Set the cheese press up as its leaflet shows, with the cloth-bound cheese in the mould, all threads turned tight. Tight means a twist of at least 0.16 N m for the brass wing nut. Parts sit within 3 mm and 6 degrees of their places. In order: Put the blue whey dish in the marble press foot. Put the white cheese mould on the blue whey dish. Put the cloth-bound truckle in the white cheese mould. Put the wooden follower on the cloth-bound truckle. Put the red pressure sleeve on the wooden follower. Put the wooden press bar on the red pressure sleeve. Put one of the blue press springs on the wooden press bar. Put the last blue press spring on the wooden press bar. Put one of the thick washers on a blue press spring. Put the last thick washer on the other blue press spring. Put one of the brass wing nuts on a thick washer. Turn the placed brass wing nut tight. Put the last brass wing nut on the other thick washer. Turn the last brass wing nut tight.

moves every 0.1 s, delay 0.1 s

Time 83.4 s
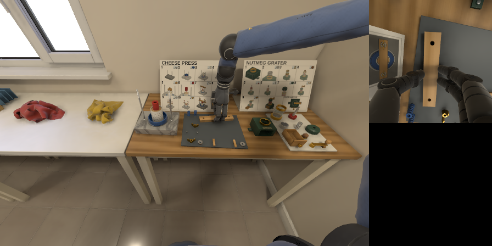C542 R549620398500600501507501400028t500475677i515526678m485526678e634496342 E494542

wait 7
R499499499t500502499i500497499m500498499
R499498499t500499500i500500501m500500501
Rt500498500i500502500m500502500
R499497499t500497500i500503500m500503500
R499494499t500496500i500504500m500505500
R499491499499500501500t500492500i500508500m500508500e500496498
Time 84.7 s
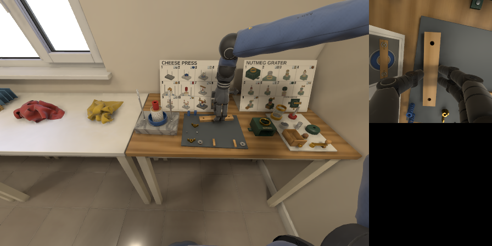C542 R549619398500600500507500400033t500473677i515528679m485528678e634496342 E494542

R499488499t500484500i500515500m500515500
R499485499500500500500t500486500m500512500
R499484499
R499484499
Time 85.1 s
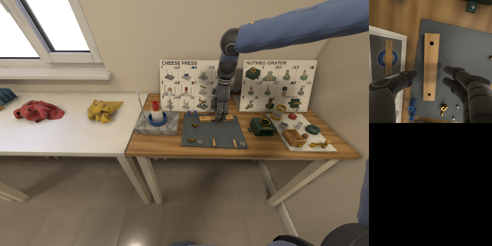C542 R549615398500600500507500400061t500458677i515541679m485542678e635494341 E494542

R499486499
R499489499
R499492499
R500494499
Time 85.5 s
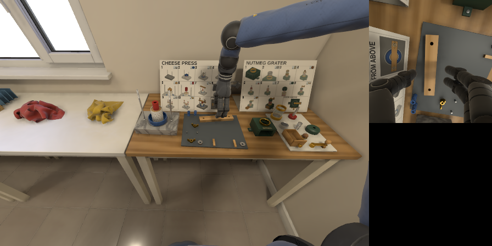C542 R549610398500600500507500400064t500456677i515543679m485543678e635491339 E494542

hold
hold
hold
R498505499t500505500i500494500m500494500
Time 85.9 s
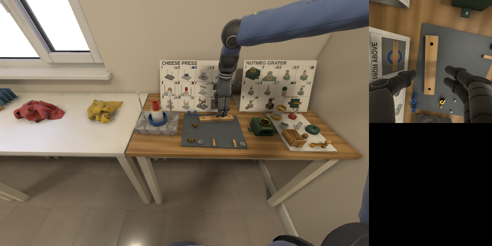C542 R549609398500600500507500400064t500456677i515543679m485543678e635491339 E494542

R497512499500499499500
R497517498t500505500
R498517498500499500500t500505500i500494500m500494500e500509505
R499517498t500505500i500494500m500494500e501509504
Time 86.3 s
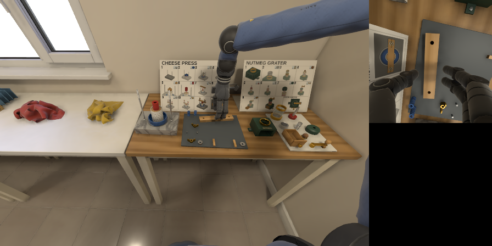C542 R549615398501600499508499400054t500461677i515538679m485538679e634493341 E494542

R499515499t500505500i500494500m500494500
R499511499t500505500i500494500m500494500
R499507499t500505500i500494500m500494500
R499503499t500505500i500494500m500494500
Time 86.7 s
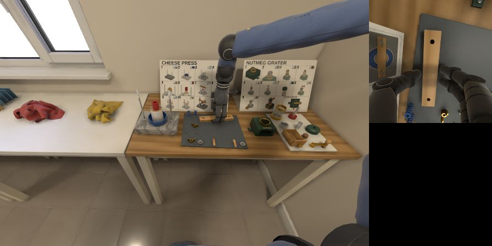C542 R549621398500600499508499400041t500467677i515530679m485530678e633496343 E494542

Rt500505500i500493500m500494500
Rt500505500i500493500m500494500
Rt500504499i500496499m500496499
Rt500512496i500492497m500492497
Rt500519493i500487495m500487495
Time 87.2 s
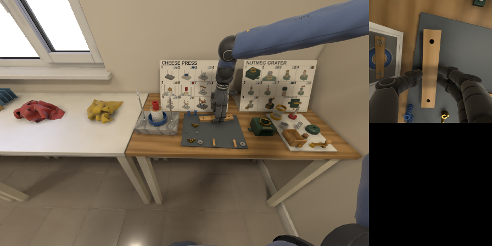C542 R549621398500600500508500400032t500470677i515525679m485525679e633496343 E494542

Rt500520492i500485494m500485494
Rt500521492i500484494m500484494
Rt500520493m500484495
hold
R499494499501500500500
R499485499
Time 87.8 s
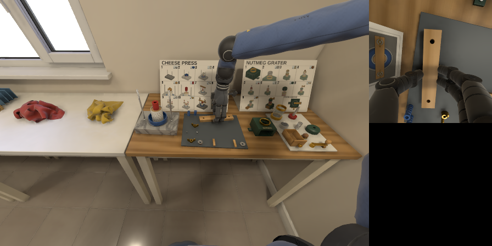C542 R549622398500600500508500400030t500472676i515525678m485525678e634496343 E494542

R495475499
R488466501
R479459503500501500500e484479499
R471456505500502500500e477476502
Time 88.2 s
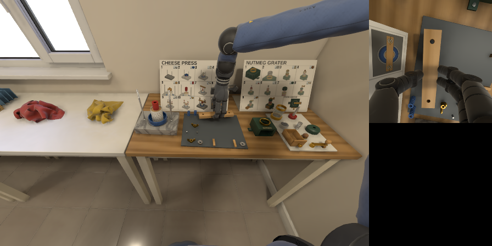C542 R546613398500600500508500400030t500472676i515525678m485525678e633492341 E494542

R466457506500502500500e472477505
R464459506500502500500
R462461505500502500500
R459461503500502500500e462473502
